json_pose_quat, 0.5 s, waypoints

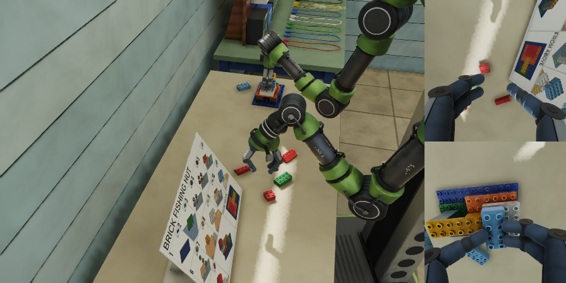R 360 -565 838, 0 2 -100, 29 96 2, 18, tips 0 -18 129, 12 17 130, -12 17 130. L 455 50 919, -1 0 -100, 100 1 -1, 35, tips 0 27 145, 12 -25 147, -12 -25 147. Base. Camera 575 803 1724, 3 -74 -67, -100 -1 -4
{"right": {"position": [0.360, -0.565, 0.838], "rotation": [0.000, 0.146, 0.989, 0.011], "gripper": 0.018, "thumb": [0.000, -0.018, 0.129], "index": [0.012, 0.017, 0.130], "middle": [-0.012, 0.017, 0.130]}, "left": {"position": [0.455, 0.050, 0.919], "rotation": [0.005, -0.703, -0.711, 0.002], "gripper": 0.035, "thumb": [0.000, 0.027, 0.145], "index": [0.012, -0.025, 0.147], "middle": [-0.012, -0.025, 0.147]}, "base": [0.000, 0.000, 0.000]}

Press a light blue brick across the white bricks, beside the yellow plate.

{"right": {"position": [0.359, -0.568, 0.831], "rotation": [0.000, 0.146, 0.989, 0.010], "gripper": 0.003, "thumb": [0.000, -0.011, 0.126], "index": [0.012, 0.013, 0.129], "middle": [-0.012, 0.013, 0.129]}, "left": {"position": [0.456, 0.050, 0.919], "index": [0.012, -0.026, 0.147]}}
